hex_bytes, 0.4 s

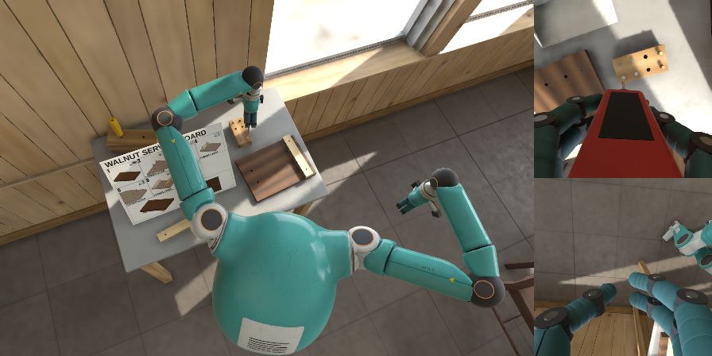R 592 1124 375, 0 100 0, -86 0 -51, 13, tips 0 -16 145, 12 14 146, -12 14 146. L 44 1151 715, 1 100 0, -7 0 100, 35, tips 0 27 145, 12 -26 146, -12 -26 146. Base. Camera 1359, 9 92 38, 100 -9 0

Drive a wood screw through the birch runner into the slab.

800800800800800800E608008008008008008008008008007F07F6842800800800D67800800800800800800800800800800800800
